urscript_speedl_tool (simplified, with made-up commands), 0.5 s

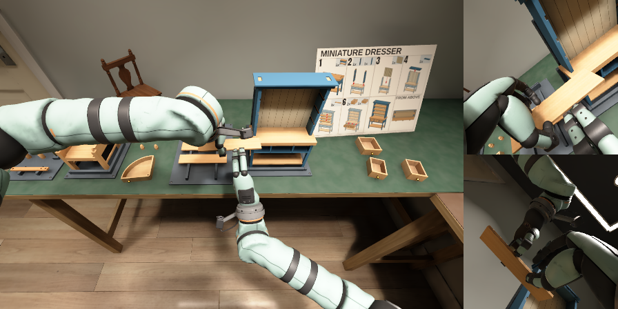R 16 360 309, -7 -9 99, -9 -99 -9, 16, tips 13 25 105, 18 53 105, 3 53 105. L -19 359 345, 18 98 3, 4 3 -100, 20, tips 14 -16 91, 14 -60 92, 5 -37 53. Base. Camera 522, 0 75 66, 100 0 0

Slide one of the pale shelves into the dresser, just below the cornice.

right: speedl(in_tool([0.002, 0.001, 0.040, -0.01, -0.02, 0.00]), a=5)
right: rq_move(216)
right: set_thumb([0.000, 0.009, 0.000])
right: set_index([0.000, -0.004, 0.000])
right: set_middle([0.000, -0.006, -0.001])
left: speedl(in_tool([0.000, 0.000, 0.000, 0.00, 0.00, 0.00]), a=5)
left: rq_move(239)
left: set_thumb([0.000, 0.000, 0.000])
left: set_index([0.000, 0.000, 0.000])
left: set_middle([0.000, 0.000, 0.000])
set_base([0.000, 0.000, 0.000])
